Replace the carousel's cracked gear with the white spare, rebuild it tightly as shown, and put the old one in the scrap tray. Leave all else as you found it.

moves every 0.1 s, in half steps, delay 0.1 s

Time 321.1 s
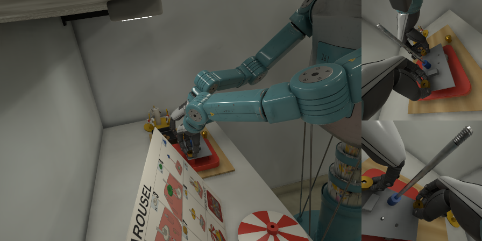C527 R488618451500600500400500508021t515528624i524564625m506564625e567578497 L494618421500600500561499421021t515472624i524437626m506437625e561552358

R500500500499428499500t499498500i500504500m500503500 L500500500500430500500t500503500i500497500m500497500
R500500500500422500500t500497500m500503500 L499500501500422500500t500505500i500493500m500495500
R500500500500418500500i500503500m500503500 L499498501501418501500t500503500i500495500
R501502501499414499500m500503500 L499500501501412501500i499497499
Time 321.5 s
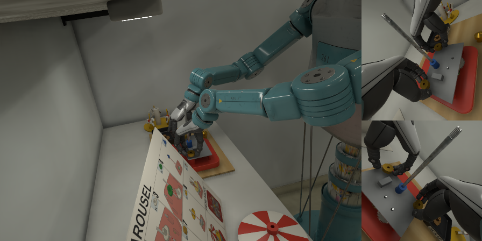C527 R488618451500600501410500456027t515525624i524568625m506567625e566575507 L494618421501600499593499462029t515476624i524431626m506432625e561552356

R501502501499408499500 L499500499500408500500
R499500501499406499500t500499500m501501501 L499500501500408500500
R497498500499410499500m501501501 L500502500499410501500
R499498499499414499500i499501500 L500500500499414501500e505496598
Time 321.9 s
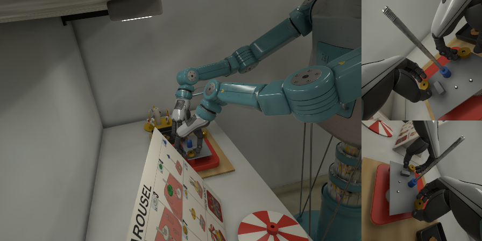C527 R488618452500600501456501410030t515524624i524569625m506569625e561568507 L494618421500600501596500526031t515476624i524430625m506430625e561555367

R500498497499440501500 L501500499499438499500
R501498499499472501500 L503500500499472499500
L503502500
hold
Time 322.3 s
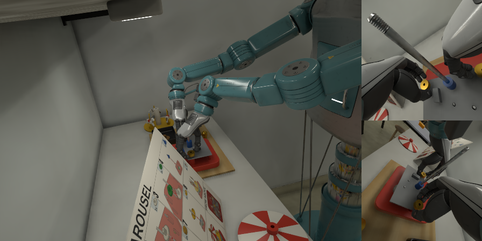C527 R488618451500600500490500401031t515524624i523570625m507570626e554560496 L494618421500600500581500559031t515476624i523430625m506430625e562555381

Rt500501500i500499500m500498500 Lt500498500m500501500
Rt500507500i500494500m500493500 Lt500493500i500506500m500507500
R499500499500502500500t500512500i500489500m500487500 Lt500488500i500511500m500512500
Rt500511500i500488500m500492500 L500500500500502500500t500489500i500511500m500511500
R500500500500504500500t500499500i500495500m500500499 L500500500500504500500t500501500i500502500m500500499
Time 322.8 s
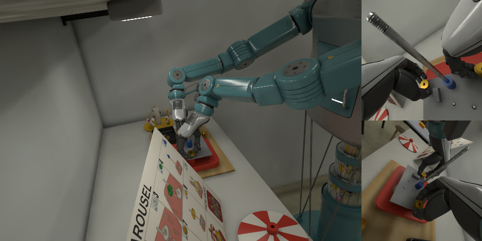C527 R488618451500600500489500401024t515527624i523567625m507566626e554560496 L494618421500600500581500558024t515473624i524433625m506434626e562555381

R500502503501526499500t501506498i500500499m499497498 L500502500500526500500t501496498m500502498
R500502503501558499500t501511496i499499498m499494497 L500502500500558500500t501491496i499502498m500504497
R500500503501578501500t502515496i499496498m499492497 L500500500500578500500t501487496i499504498m500506497
R500500500499588501500t501512496i499494498 L500500500501588499500m500506498e495492414
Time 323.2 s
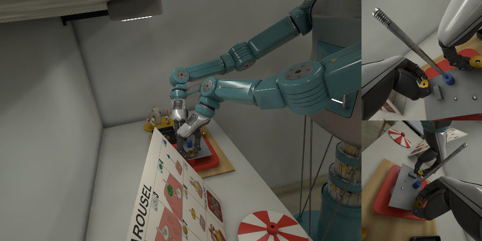C527 R488618451501600501469501405019t515530625i524563626m506564626e557564502 L494618421500600500591500540019t515471624i524437625m506437625e561555374

R500500500499592501500 L500500500501592499500t500489497i499505499
R500500500499592501500m500492497 L500500500500590500500
R500500500499588501500 L500500500500586500500e497476458
R500498500499582501500 L500500500501582499500
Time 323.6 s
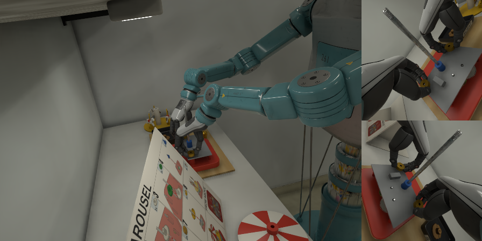C527 R488618451500600501418501443017t515531624i524563625m506563626e564571510 L494618421500600499597500477018t516470624i524437625m506437625e561554358

R499498499500576500500 L500500500501576499500
R497498500500572500500 L500500500500572500500
R499498501500570500500 L500500500500568500500
R500498500500556500500 L499500501500554500500
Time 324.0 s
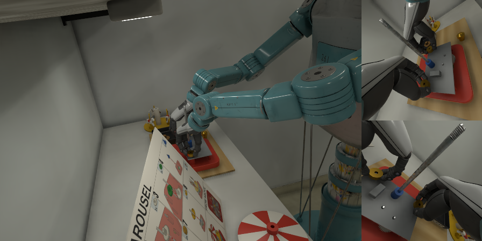C527 R488618451500600500400500496018t514530624i524562625m506563626e566576502 L494618421500600499570499428018t516470624i524437625m506437625e560551355

R500498500500528500500 L499500501501530501500
hold
Rt502509498i499497499m500495498 L501500501500502500500t498489497
hold
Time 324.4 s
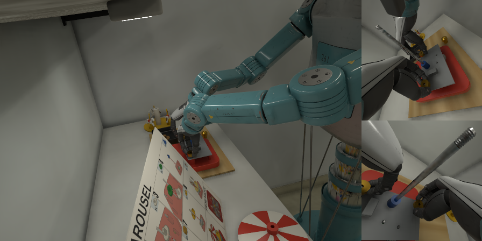C527 R488618451500600500402500521017t514530624i524562625m506563626e566577497 L494618421500600500550500413018t516470624i523437625m506438625e561553359

Rt501505499i499498499m500497499 Lt499494498i500502499m500502499
Rt500501500i500499500m500499500 Lt501499500i500501500m500501500
R500500500500488500500t500499500i500501500m500501500 L500500500499486499500t501501500i500499500m500499500
R500500500500460500500t500499500i500502500m500501500 L500500500499460499500t501501500i500498500m500498500
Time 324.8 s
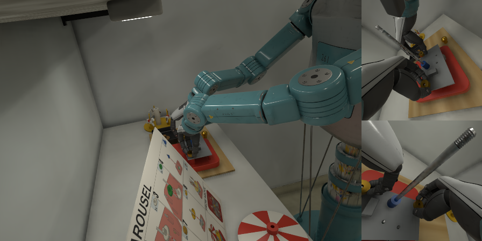C527 R488618451500600500402500521019t514529624i524563625m506563626e566577497 L494618421500600500550500413019t516471624i524437625m506438625e561553359

R500500500500440500500t500499500i500502500m500502500 L503502500500440500500t500502500i500497500m500498500e504496473
R501500501500430500500t500498500i500503500m500503500 L503502500500430500500t500502500i500497500m500497500e511518483
R500500503500420500500t500495499i500505500m500506499 L501500501500420500500t500504500i500496500m500494500e517542503
R499502501500410500500 L497498500500410500500t500503500i500496500m500494500
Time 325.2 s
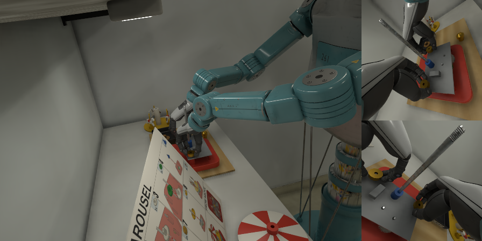C527 R488618451500600500401500483024t515527625i524565625m506565626e566575504 L494618421501600500578499438024t516473624i524434625m506435626e562553355

R500502500499404499500t500498500 L496498501500404503500t499502500m501497500
R500500500499404499500m500501500 L497498500500402503500
R500500503499406499500 L500500500499404501500
R499498501499410499500 L501502501499410499500e493488585
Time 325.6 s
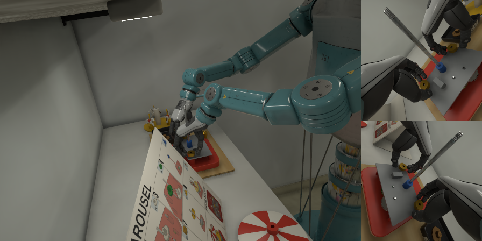C527 R488618451500600501434501425032t515523624i524569625m506570625e562568509 L494618421500600501600500500031t515476624i524430625m507430625e563560363

R497498500500414500500 L501502501499414499500e491468592
R499498499499436501500 L499498499499436501500
R501498499499470501500 L501498499499470501500
L501500499
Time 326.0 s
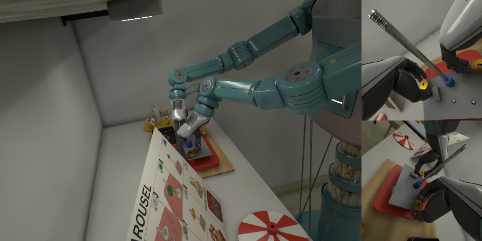C527 R488618451500600501482501402031t515524624i524569625m506570625e554560498 L494618421500600501585499552031t515476624i524430625m507430625e562556380

hold
hold
hold
Rt500504500i500498500m500497500 Lt500496500i500503500m500504500
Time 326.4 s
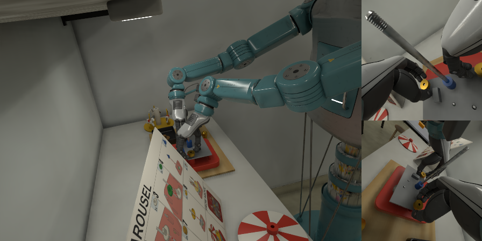C527 R488618451500600500489500401031t515524624i524569625m506570625e554560497 L494618421500600500581500558031t515476624i524430625m507430625e563556381

Rt500509500i500492500m500491500 Lt500491500i500508500m500509500
Rt500512500i500489500m500488500 L500500500500502500500t500488500i500511500m500512500
R500500500500508500500t500503500i500496500m500497500 L500500500500508500500t500499500i500502500m500501500
R500502500501536499500t501504498i499501499 L500500500500536500500t500496498m499501498
